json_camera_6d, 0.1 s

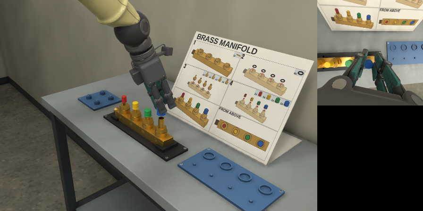R 14 -9 901, 34 77 54, 38 42 -83, 23. Camera 537, 0 -89 -45
{"arm": {"position": [0.014, -0.009, 0.901], "rotation": [0.861, -0.485, 0.150, 0.379, 0.418, -0.825], "gripper": 0.023}}

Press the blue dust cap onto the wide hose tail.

{"arm": {"position": [0.015, -0.008, 0.901], "rotation": [0.862, -0.485, 0.149, 0.379, 0.419, -0.825], "gripper": 0.013}}
